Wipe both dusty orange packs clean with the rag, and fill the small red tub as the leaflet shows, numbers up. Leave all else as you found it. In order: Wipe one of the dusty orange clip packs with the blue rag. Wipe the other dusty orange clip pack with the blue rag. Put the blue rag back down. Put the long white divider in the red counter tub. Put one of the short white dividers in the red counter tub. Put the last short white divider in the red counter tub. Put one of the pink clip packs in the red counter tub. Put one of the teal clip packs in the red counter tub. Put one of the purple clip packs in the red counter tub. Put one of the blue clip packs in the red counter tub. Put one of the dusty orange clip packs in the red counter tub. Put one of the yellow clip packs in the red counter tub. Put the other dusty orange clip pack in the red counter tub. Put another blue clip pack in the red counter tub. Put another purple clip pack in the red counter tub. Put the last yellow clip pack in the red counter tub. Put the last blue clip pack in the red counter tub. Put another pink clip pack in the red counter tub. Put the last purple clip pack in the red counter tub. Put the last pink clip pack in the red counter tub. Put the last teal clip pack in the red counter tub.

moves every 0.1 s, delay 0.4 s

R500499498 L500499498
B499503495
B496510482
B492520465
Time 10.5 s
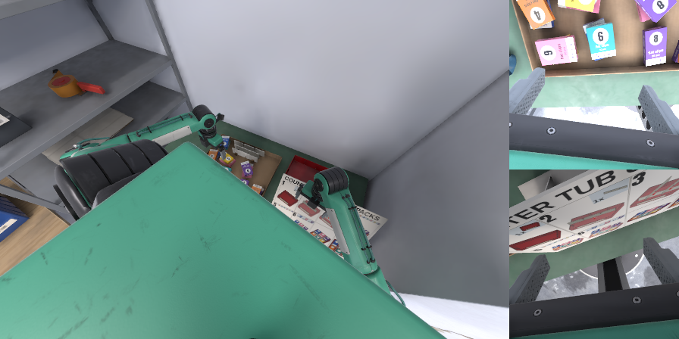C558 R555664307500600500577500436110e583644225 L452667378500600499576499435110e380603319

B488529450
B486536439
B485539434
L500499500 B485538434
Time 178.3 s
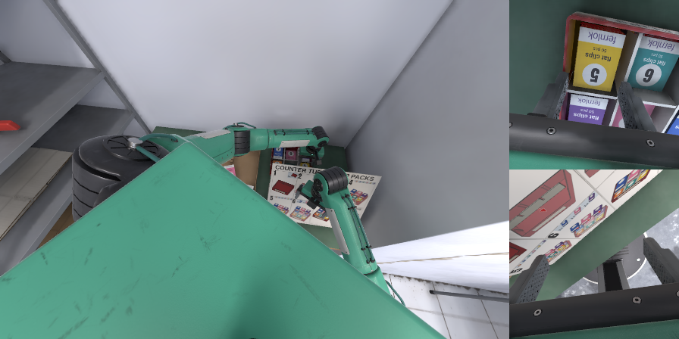C558 R554663307500600500577500436110e582644225 L569693379500600502401500515057e483614350

L497477499500500500519
L482470500
L465471499
L448480499
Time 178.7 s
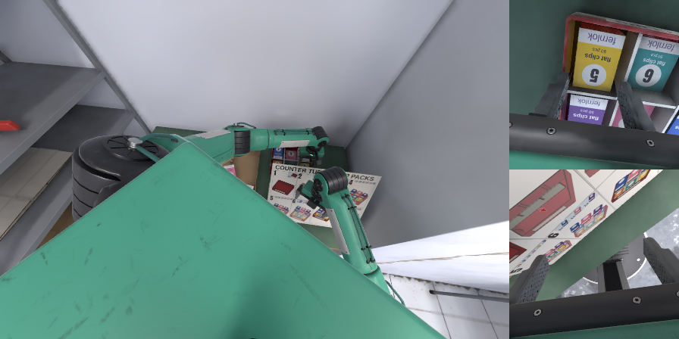C558 R555663307500600500577500436110e582644225 L569693379500600502401500514057e483614350

L439492499
L434498499
L435499499
L435499498
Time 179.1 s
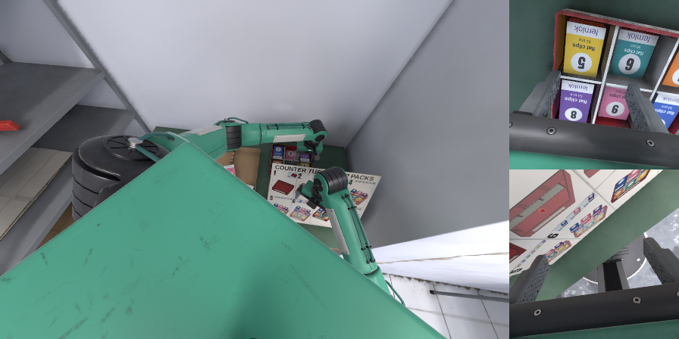C558 R554663307500600500577500436110e581644225 L562683379500600502401500514076e472612355

L435499498
L435498499
L435498499
L436499498
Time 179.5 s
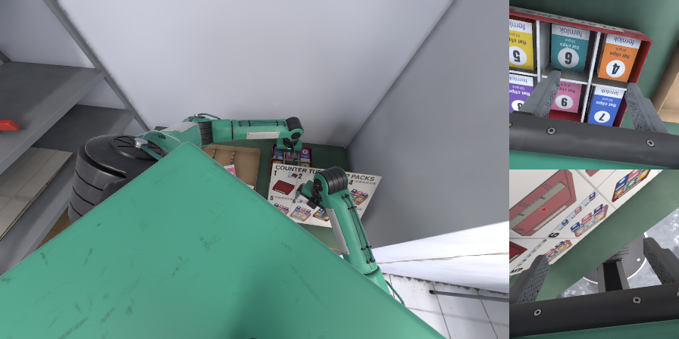C558 R555663307500600500577500436110e582644225 L537681379500600502401500514076e446611357

L437499498
L437498499
L436498499499500500500
L436499498
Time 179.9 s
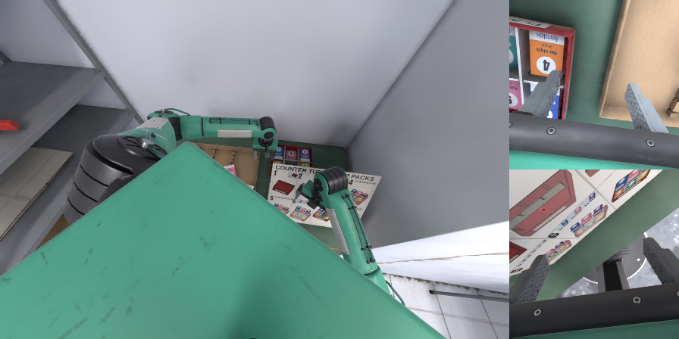C558 R555663307500600500577500436110e582644225 L509681379500600502401500514076e421603356

L436499498
L438498498
L437498499499500501500
L437499499
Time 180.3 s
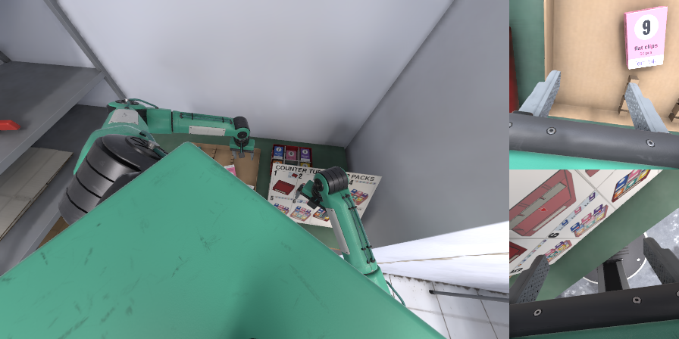C558 R555663307500600500577500436110e582644225 L486681379500600502401500514076e400590351

L437499499
L436498499
L436498499
L439499499
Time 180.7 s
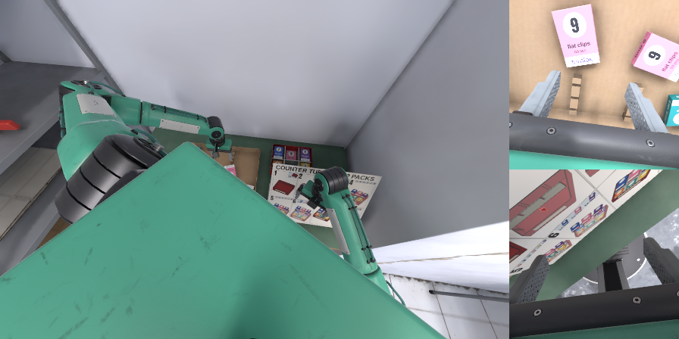C558 R555663307500600500577500436110e583644225 L455681379500600501401500514076e386572346

L444499499499499500500
L456498499
L469498499
L484499498
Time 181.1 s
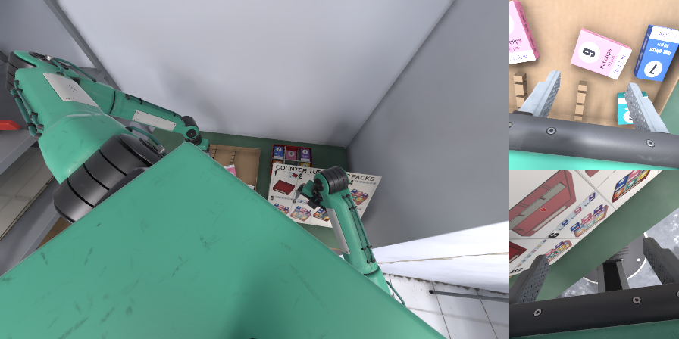C558 R555663307500600500577500436110e583644225 L428681380500600501401500514076e380554342

L495499498
hold
hold
hold
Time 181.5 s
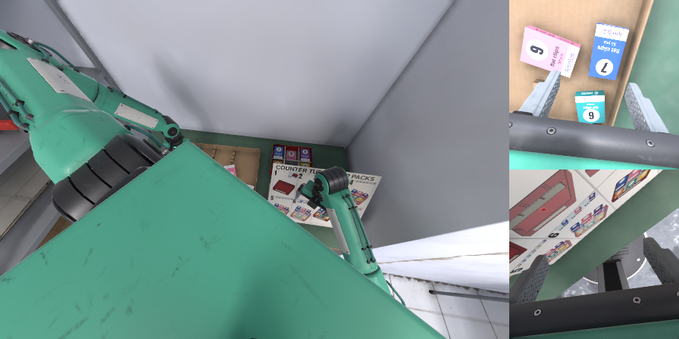C558 R555663307500600500577500436110e583643225 L409680380500600500401500513076e380546341

hold
L501499498
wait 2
L500499498
hold
L500500498500500500460
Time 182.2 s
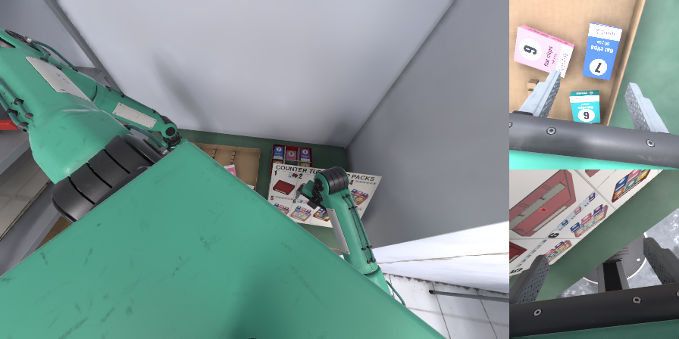C558 R555663307500600500577500436110e583643225 L408680380500600500401500513076e379545340

L499508497500500500460
L497519496500500500460
L494531495501500500461
L493538494
L495534494
L497525496
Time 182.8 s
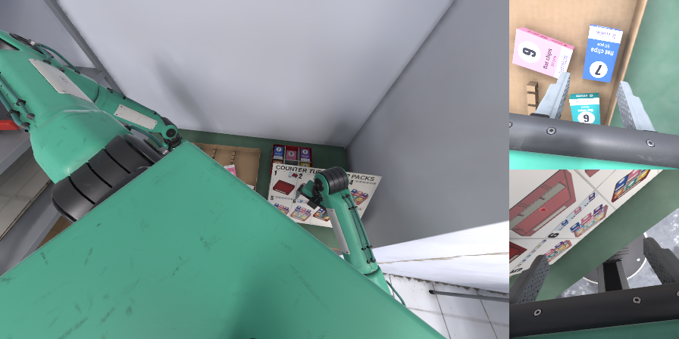C558 R555663307500600500577500436110e583643225 L407683379500600500401500513044e379546341

L499518498
L501515498
L504508498
L507503498
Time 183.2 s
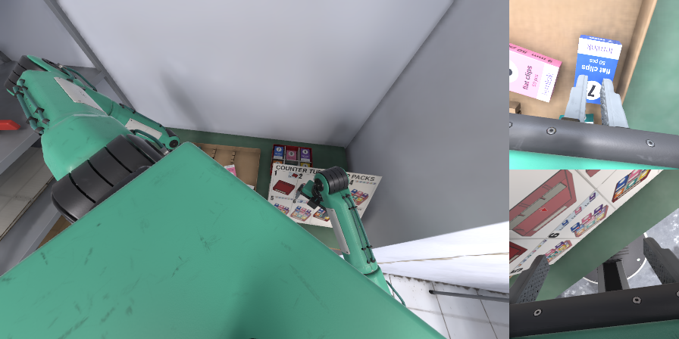C558 R555663307500600500577500436110e583643225 L405697377500600500401500513016e381558342

L510503498
L509503497
L510503497
L509503497
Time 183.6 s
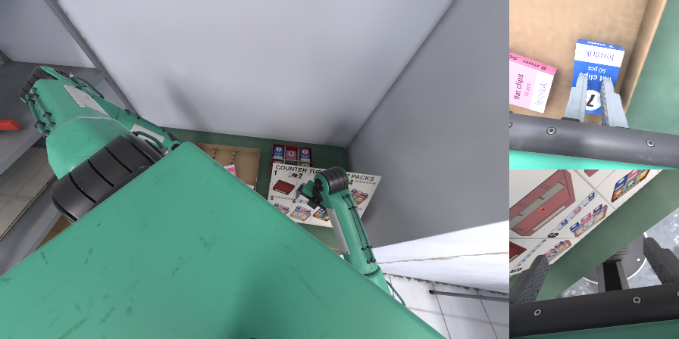C558 R555663308500600500577500436110e583644226 L405702378499600501401499513015e381564343

L507503497
L504501497
L502492497
L501478498499500500540
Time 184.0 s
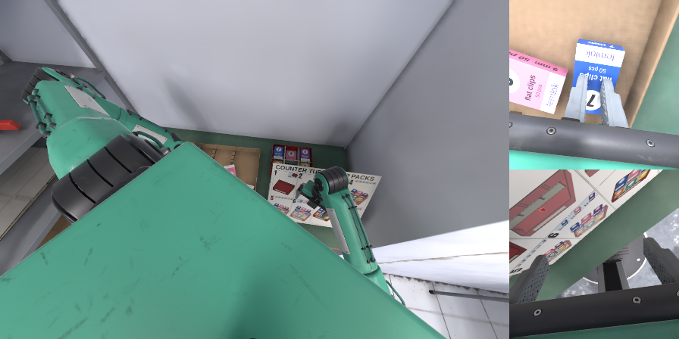C558 R555664308500600500577500436110e583644226 L408702378499600501401499513015e381565343

L500458501500500500540
L500446503500500500540
L500454506500499500530
L499470509
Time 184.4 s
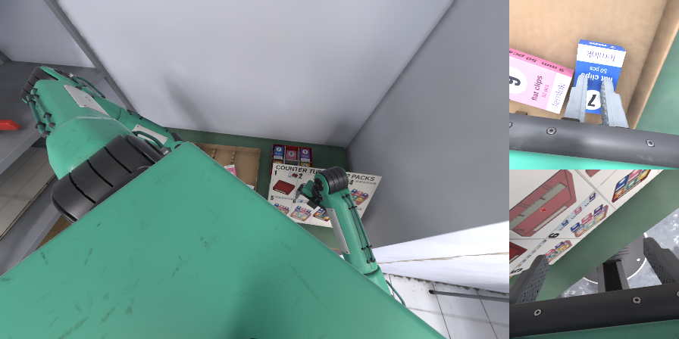C558 R555663307500600500577500436110e583643225 L410700377500600500401500513016e381564342

L500486507
L500495503
hold
hold
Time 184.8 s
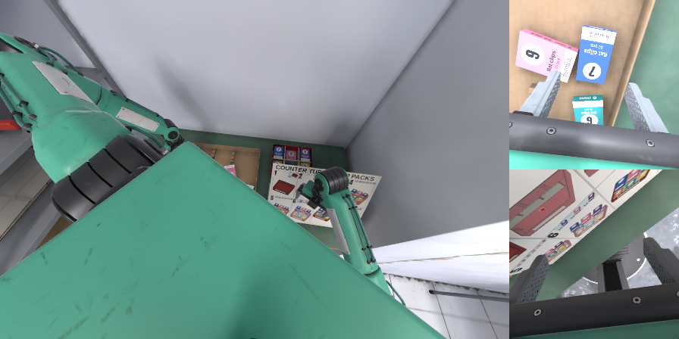C558 R555663307500600500577500436110e583644225 L409682379499600500401499512076e379548341

L500505493500500500488
L499514487
L498525478
L498533474
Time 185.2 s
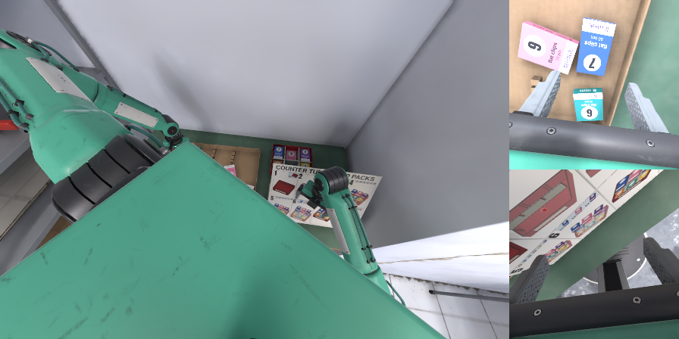C558 R555663307500600500577500436110e583643225 L410680381500600500401500512076e380546340

L498537476
L499536482
L499530490
L500522495
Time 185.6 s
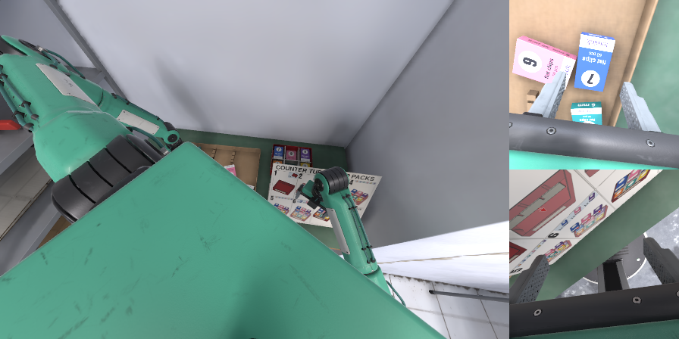C558 R555663307500600500577500436110e583643225 L409688375500600500401500512064e380549341

L500512499
L500505499
hold
hold
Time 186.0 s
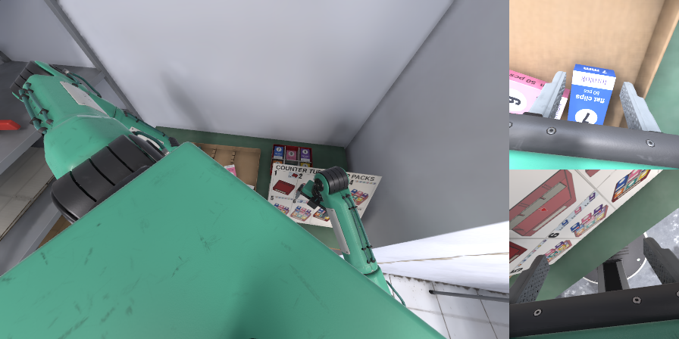C558 R555663307500600500577500436110e583644225 L408702369500600500401500512064e381561342

hold
L501498499500500500460
L501499499500500500460
L500499499500500500460
L500499498501500500490
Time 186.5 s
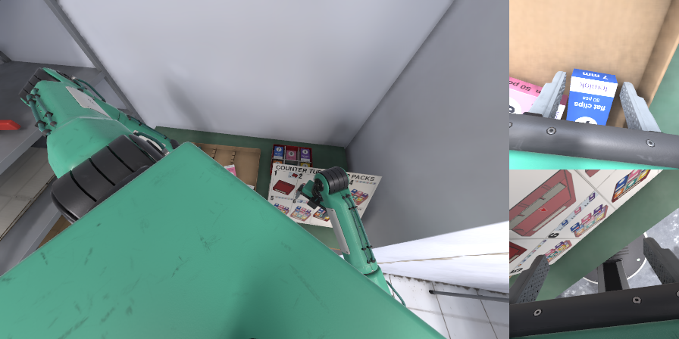C558 R555663307500600500577500436110e583643225 L408705369500600500401500512064e381565342

L500499498501500500490
L500499498500500500490
hold
hold
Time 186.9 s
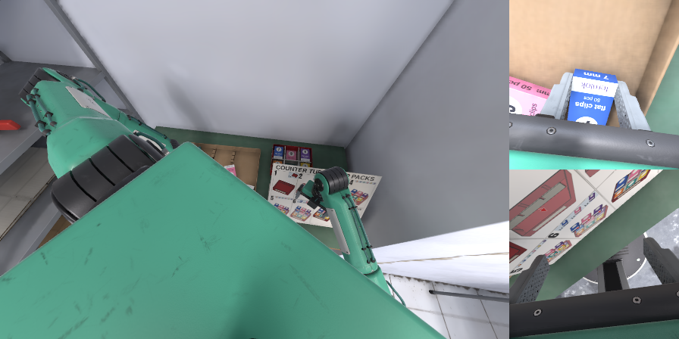C558 R555663307500600500577500436110e583643225 L408705369500600500401500512048e381565342

hold
hold
L501488499
L501475499
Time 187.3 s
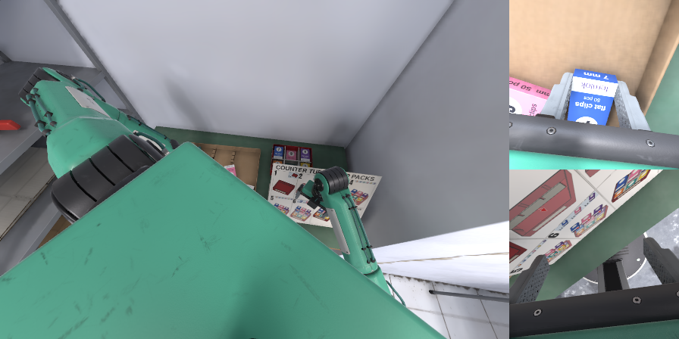C558 R555663307500600500577500436110e583643225 L408705369500600500401500512048e381565342

L503458500
L509449500
L528457503
L547473507
L559487510
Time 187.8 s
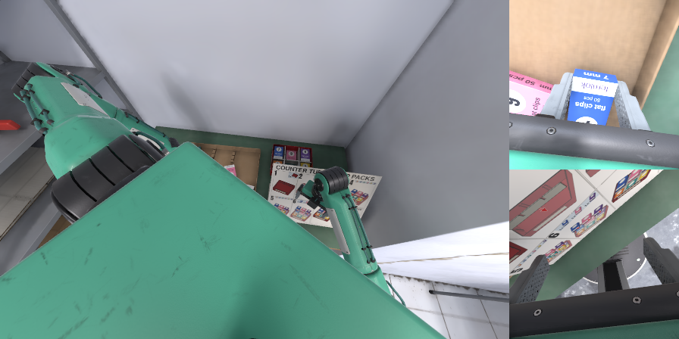C558 R555663307500600500577500436110e583643225 L409700369500600500401500512048e381560342

L562495511
L564498511501501500500
L563497510
L562496510e520544512
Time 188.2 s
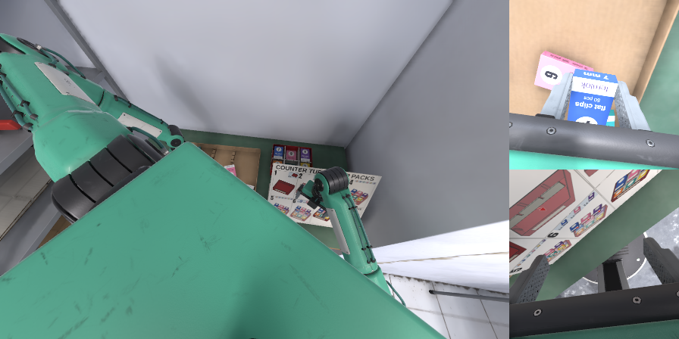C558 R555663308500600500577500436110e583644226 L419684371500600500401500512048e380549342

L563497511e525543514
L564497512
L563498511
L563497511
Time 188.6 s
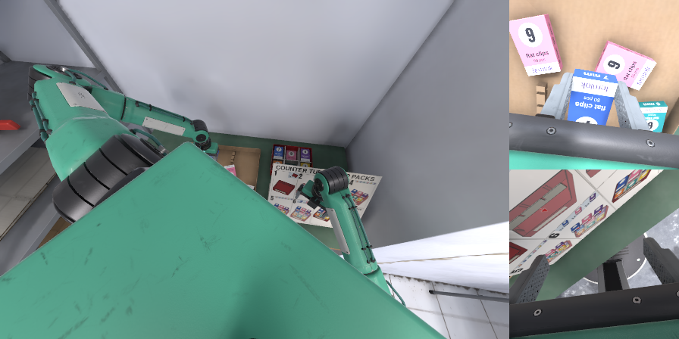C558 R555663307500600500577500436110e583643225 L446682376499600500401499513048e383566344

L563497511
L563497510
L563498510501501499500
L564498511
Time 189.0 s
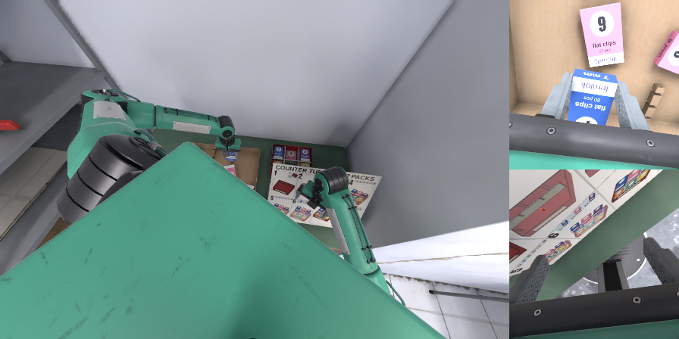C558 R555663307500600500577500436110e583643225 L473682381499600500401500513048e395584350

L562497510
L561497510
L557497509
L545497507
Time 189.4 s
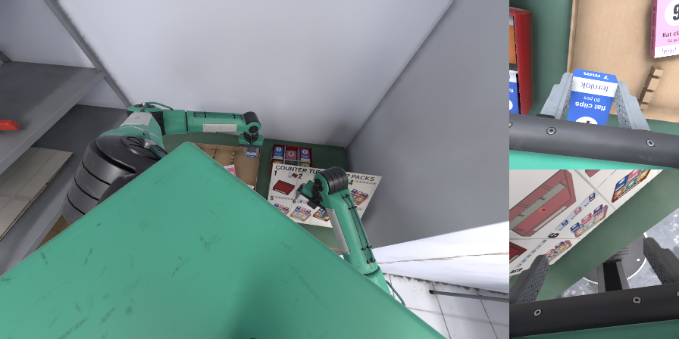C558 R555663307500600500577500436110e582644225 L500681386500600500401500514048e415599355

L531497504
L515498501
hold
L499499499
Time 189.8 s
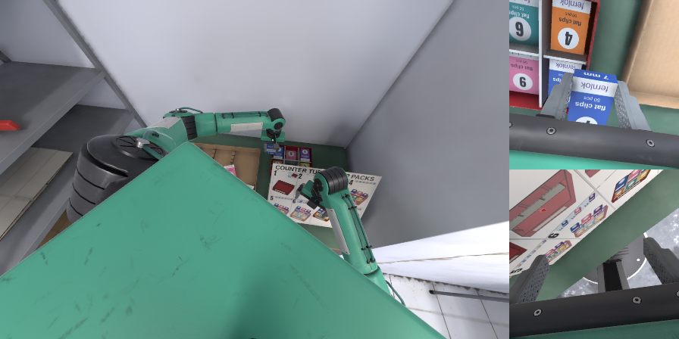C558 R555663307500600500577500436110e582643225 L525680391500600499401500514048e438607359

hold
hold
hold
L501507499
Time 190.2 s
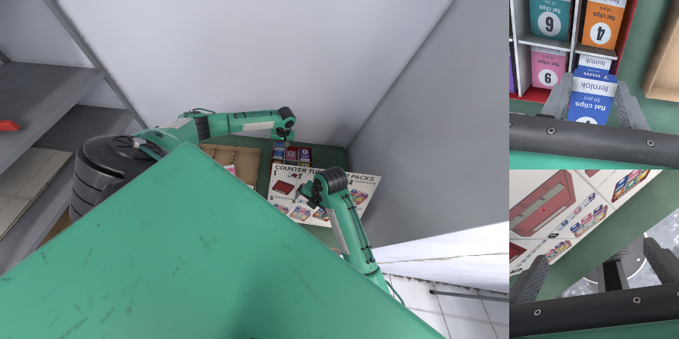C558 R555663307500600500577500436110e582644225 L533680392500600500401500514048e446608359

L500516500
L500523500
L501525500
L501521499
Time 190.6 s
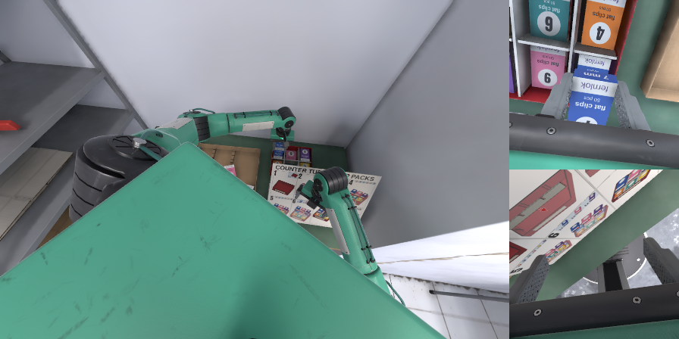C558 R555663307500600500577500436110e582644225 L533680392500600500401500514048e447608359

L500514499501500500510
L500506499500500500509
hold
L500498499
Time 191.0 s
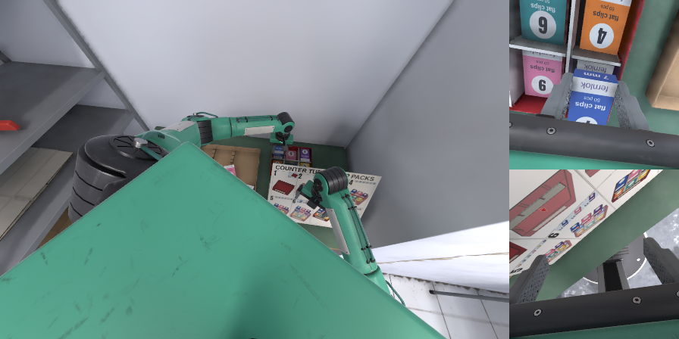C558 R555663307500600500577500436110e582644225 L534689393500600500401500514048e449611357

hold
hold
hold
hold
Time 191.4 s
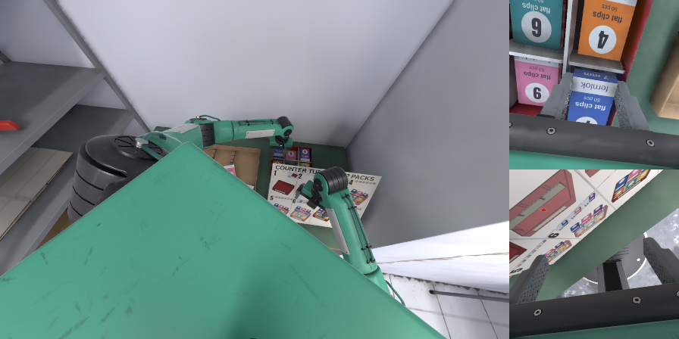C558 R555663307500600500577500436110e582644225 L533693393500600500401500514048e451612356

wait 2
L500488499
L497477498501499500527
L483469497501494500500
L464471494500487500500
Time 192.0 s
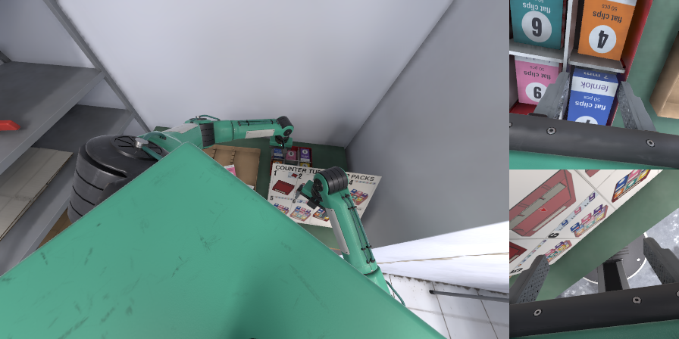C558 R555663307500600500577500436110e582644225 L533693393500600500401500514057e451612356

L448480493499481500500
L439491492500478500500e445485495
L436498491500477500500
L435499490499476500500
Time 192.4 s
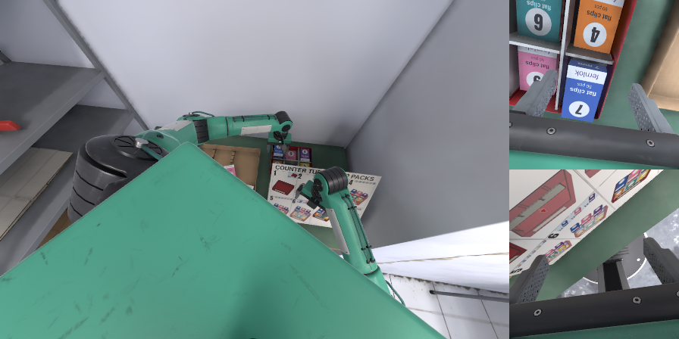C558 R554663307500600500577500436110e582644225 L528684392500600501400500509084e445610358

L437498490499476500500
L436498490500477501500
L435498490500477501500
L436498490499477500500
